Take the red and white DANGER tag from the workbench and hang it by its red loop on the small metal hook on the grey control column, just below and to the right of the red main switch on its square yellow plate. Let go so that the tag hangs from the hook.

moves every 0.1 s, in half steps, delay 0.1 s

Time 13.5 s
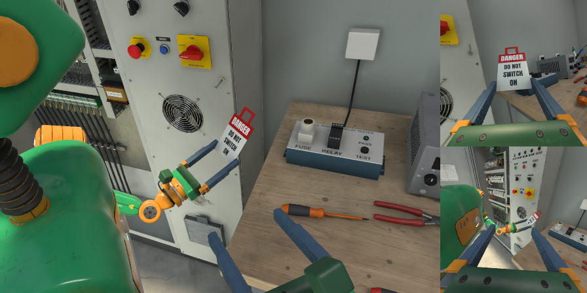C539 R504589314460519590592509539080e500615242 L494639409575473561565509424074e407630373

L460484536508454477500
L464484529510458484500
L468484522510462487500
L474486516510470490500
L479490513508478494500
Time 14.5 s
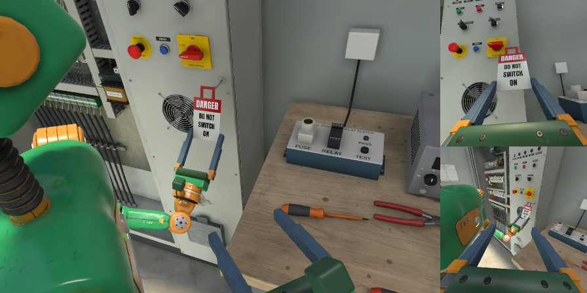C539 R504589314460519590592509539080e500615242 L483633419533453582593500463074e420636364

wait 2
L507496510501502499500
L516492521
L518496531501502499500
L515502536501500499500
L512508536504500498500
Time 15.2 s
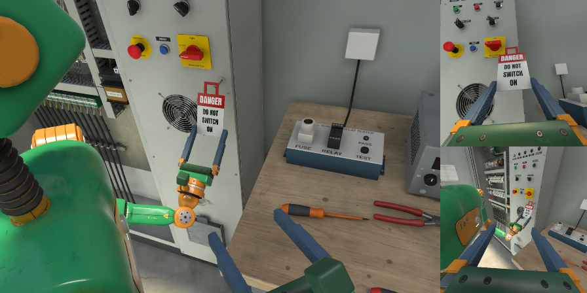C539 R504589314460519590592509539080e500615242 L487632424533452581593500462074e424636368

L512512534506500497500
L509514528504500498500
L506516522504500498500
L503514514
L502510507
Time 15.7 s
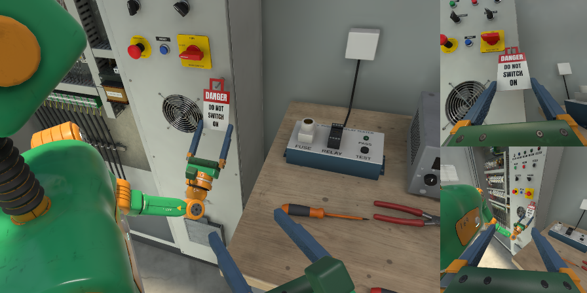C539 R504589314460519590592509539080e500615241 L490636432532447578592500462074e434635372

L499506501
L497502500
hold
hold
L499500499501500499510
